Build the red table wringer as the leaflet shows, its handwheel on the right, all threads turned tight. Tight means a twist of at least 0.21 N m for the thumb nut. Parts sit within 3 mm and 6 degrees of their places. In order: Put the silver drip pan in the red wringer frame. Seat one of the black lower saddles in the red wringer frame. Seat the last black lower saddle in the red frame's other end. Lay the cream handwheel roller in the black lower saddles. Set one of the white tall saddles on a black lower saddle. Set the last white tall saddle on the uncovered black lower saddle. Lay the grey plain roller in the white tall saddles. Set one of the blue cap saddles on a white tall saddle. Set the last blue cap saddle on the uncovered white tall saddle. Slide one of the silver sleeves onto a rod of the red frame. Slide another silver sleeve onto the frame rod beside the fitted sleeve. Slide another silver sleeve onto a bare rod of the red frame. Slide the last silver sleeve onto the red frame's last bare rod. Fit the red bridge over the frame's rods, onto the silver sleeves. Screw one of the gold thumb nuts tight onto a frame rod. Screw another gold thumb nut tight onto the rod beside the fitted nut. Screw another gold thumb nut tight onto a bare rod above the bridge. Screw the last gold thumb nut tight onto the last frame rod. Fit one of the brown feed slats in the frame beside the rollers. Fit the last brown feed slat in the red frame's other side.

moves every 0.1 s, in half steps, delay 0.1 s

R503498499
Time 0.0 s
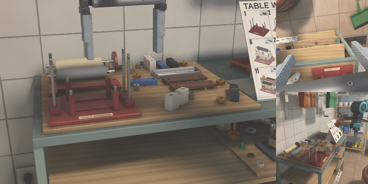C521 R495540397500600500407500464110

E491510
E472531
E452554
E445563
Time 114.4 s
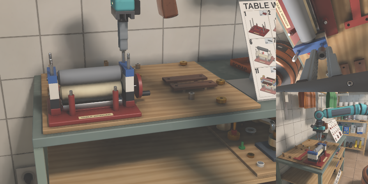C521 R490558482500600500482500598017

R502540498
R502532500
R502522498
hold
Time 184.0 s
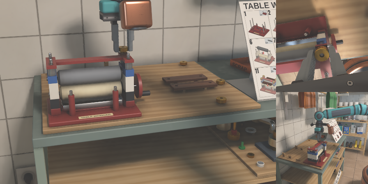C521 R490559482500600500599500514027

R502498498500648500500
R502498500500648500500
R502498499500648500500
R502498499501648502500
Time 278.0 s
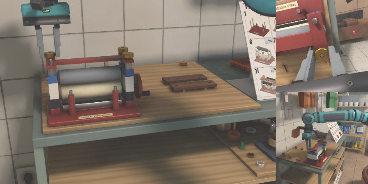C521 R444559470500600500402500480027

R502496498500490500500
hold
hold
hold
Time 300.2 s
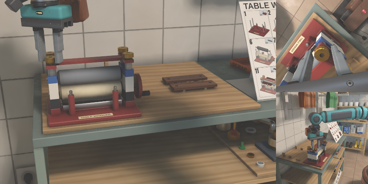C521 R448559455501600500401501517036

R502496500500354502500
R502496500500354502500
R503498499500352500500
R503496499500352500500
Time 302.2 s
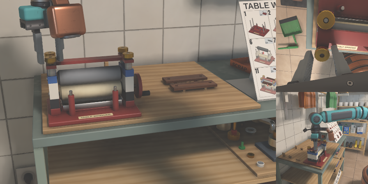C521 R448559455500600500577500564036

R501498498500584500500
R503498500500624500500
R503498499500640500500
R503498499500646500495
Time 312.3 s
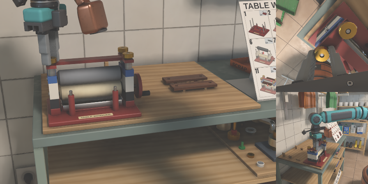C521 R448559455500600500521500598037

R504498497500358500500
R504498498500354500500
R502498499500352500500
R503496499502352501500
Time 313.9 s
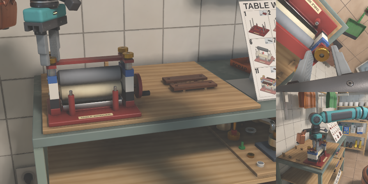C521 R447559455501600500491500400037

R504498500498354502500
R502496498500354502500
R503496499500352500500
R501496498500352500500
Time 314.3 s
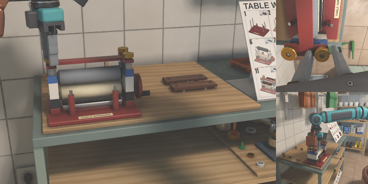C521 R448559455500600500567500426037

R501498499500352500500
R502498499500352500500
R504496499500352500500
R502496500500352500500
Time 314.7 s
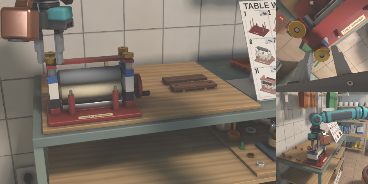C521 R448559455499600500600501500037

R502496498500360498500
R503496499501398498500
R503496499501450498486
R503496500500524500500
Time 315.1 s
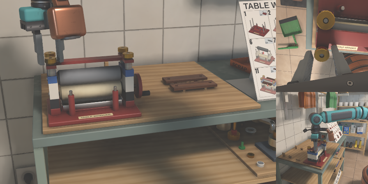C521 R448559455500600500576500565037

R501498499500584500500
R503498500500626500500
R503498499500642500500
R503498499500646500494
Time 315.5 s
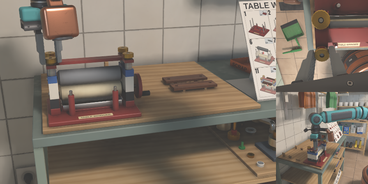C521 R448559455500600500596500527027

R502498498500648500500
R502498500500648500500
R502498500500648500500
R504498498500648500500
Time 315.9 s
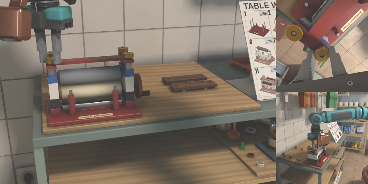C521 R447559455500600500585500447027

R504498499500648500500
R503498500500648500500
R503498499500648500500
R502498499500648500500
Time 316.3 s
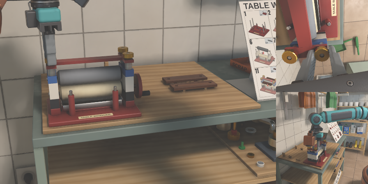C521 R447559455500600500519500402027

R504498498500648500500
R504498500500646500500
R504498499500646500500
R503498498500648500500
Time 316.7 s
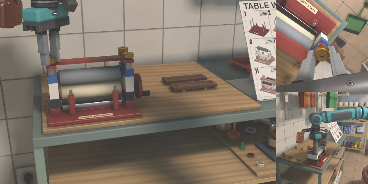C521 R447559455500600500441500420027

R503498497500648500500
R504498498500648500500
R503498499500648500500
R502498498500648500500
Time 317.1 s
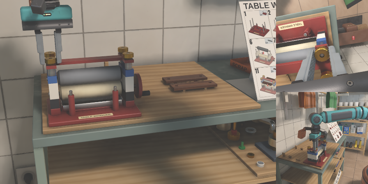C521 R448559455500600500401500489027

R502498498500648500500
R504498497500648500500
R504498498500648500500
R503498498500648500500
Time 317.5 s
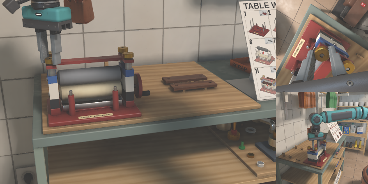C521 R448559455500600501425500566027

R501498499499648499500
R503498499498648499500
R503498499500640500500
R502498498500602500500
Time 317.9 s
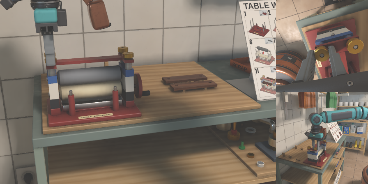C521 R448559455500600500498500600027

hold
hold
hold
hold
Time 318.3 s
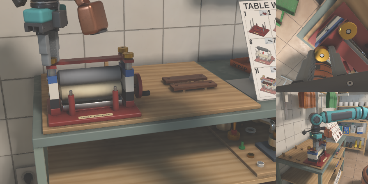C521 R448559455500600500532500595027

hold
R502498499498456501510
R502498499498412501509
R502496499500378500500
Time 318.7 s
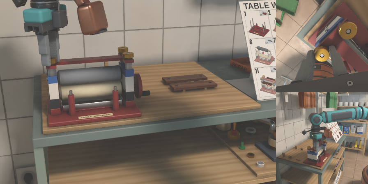C521 R448560455500600500522500598037

R504496499500364502500
R502496498500360502500
R502496499500358500500
R503496499502358501500
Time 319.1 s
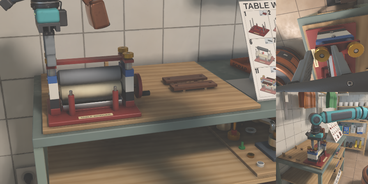C521 R448560455500600499449501586036

R504496498502358501500
R503496497501358501500
R503496498500360500500
R502498499500360500500
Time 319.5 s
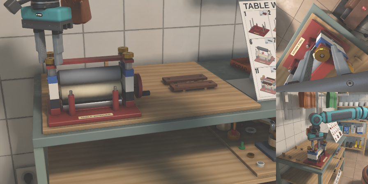C521 R448560455500600500403500524036

R502496500500360500500
R502496500500358502500
R502496499500358502500
R503496499499358502500
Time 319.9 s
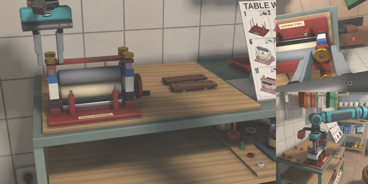C521 R447560455501600500415500448036

R503496500500358500500
R503496500500358500500
R503496498500358500500
R504498499498360501500
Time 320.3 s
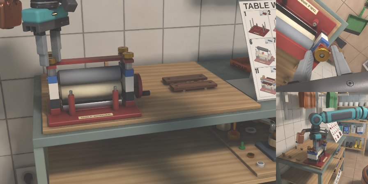C521 R448560455501600500477500403036

R502496498498360502500
R502498500498360502500
R502496499500358500500
R503496499500358500500
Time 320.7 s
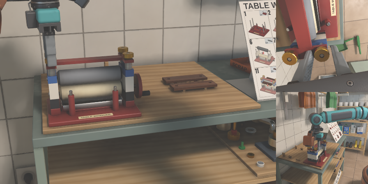C521 R448560455500600500553500415036

R501496498500366500500
R502498499500402500500
R502498499500452500478
R504498499500518500500
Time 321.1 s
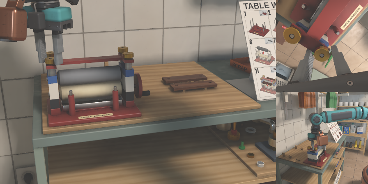C521 R447560455500600500595500467035

R504496499500572500500
R504496499500608500500
R504496498500622500500
R503496498500626500500
